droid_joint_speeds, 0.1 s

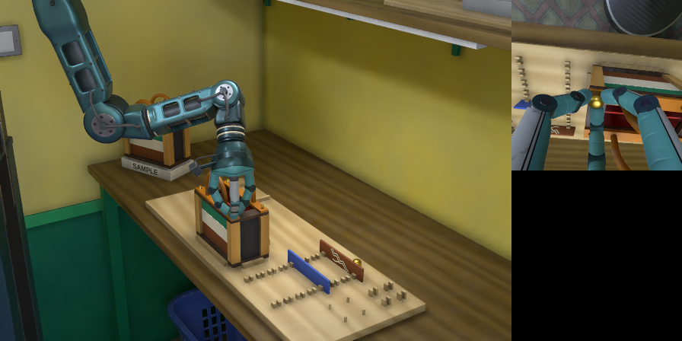R joints 6 10 97 -40 -99 -106, 431 -110 161, 0 0 -100, 0 100 0, 12, tips 0 -15 152, 13 7 151, -12 7 152. Torso joints 824. Base. Camera 332 -1420 813, 10 91 -39, 99 -12 -1

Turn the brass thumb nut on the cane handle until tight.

[0.00, 0.00, 0.00, 0.00, 0.00, 0.00, 0.85, 0.000, 0.000, 0.000, 0.000, 0.000, 0.000, -0.009, 0.004, 0.007, 0.000, 0.000, 0.000, 0.00]
